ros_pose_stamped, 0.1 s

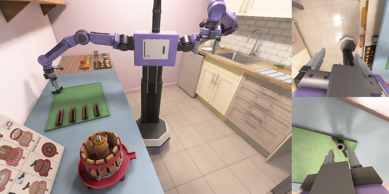R 193 -817 927, 0 0 -100, -68 -73 0, 44. L 389 260 1267, 0 0 -100, 0 -100 0, 94. Base. Camera 1157 -102 1468, -83 3 -56, 2 100 2
right_pose: {position: {x: 0.1925, y: -0.8167, z: 0.9268}, orientation: {x: 0.931, y: -0.365, z: 0.000, w: 0.001}}
right_gripper: {position: 0.0441}
left_pose: {position: {x: 0.3885, y: 0.2596, z: 1.2671}, orientation: {x: -1.000, y: -0.001, z: 0.000, w: 0.000}}
left_gripper: {position: 0.0940}
base: {forward: 0.0000, left: 0.0000, turn_left: 0.000}

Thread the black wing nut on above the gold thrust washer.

right_pose: {position: {x: 0.1922, y: -0.8164, z: 0.8955}, orientation: {x: 0.931, y: -0.365, z: 0.000, w: 0.001}}
left_pose: {position: {x: 0.3886, y: 0.2597, z: 1.2670}, orientation: {x: -1.000, y: -0.001, z: -0.001, w: 0.000}}
